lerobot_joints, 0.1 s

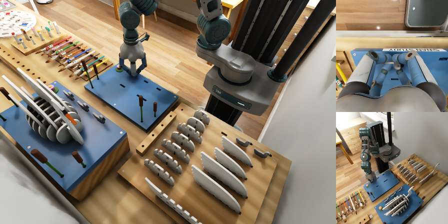R joints 93 -55 18 116 2 45 -84, 324 -386 897, -1 -2 -100, 71 70 -2, 8, tips 0 -13 156, 14 0 156, 0 14 156, -14 0 156. Torso joints 583. Base. Camera 802 110 1491, -52 -31 -80, -59 81 7
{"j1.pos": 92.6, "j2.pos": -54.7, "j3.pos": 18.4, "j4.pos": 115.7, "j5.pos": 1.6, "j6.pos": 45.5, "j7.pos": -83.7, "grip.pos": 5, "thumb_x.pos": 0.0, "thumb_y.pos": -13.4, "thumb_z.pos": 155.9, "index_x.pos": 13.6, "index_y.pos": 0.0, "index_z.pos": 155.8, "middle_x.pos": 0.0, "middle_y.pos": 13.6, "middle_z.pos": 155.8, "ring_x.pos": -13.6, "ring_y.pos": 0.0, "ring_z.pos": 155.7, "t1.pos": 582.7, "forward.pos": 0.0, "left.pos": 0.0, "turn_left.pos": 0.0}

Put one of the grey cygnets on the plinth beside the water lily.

{"j1.pos": 92.5, "j2.pos": -54.7, "j3.pos": 18.4, "j4.pos": 115.6, "j5.pos": 1.5, "j6.pos": 45.4, "j7.pos": -83.6, "grip.pos": 4, "thumb_x.pos": 0.0, "thumb_y.pos": -14.0, "thumb_z.pos": 155.9, "index_x.pos": 14.7, "index_y.pos": 0.0, "index_z.pos": 155.3, "middle_x.pos": 0.0, "middle_y.pos": 15.1, "middle_z.pos": 155.8, "ring_x.pos": -14.1, "ring_y.pos": 0.0, "ring_z.pos": 155.8, "t1.pos": 582.7, "forward.pos": 0.0, "left.pos": 0.0, "turn_left.pos": 0.0}
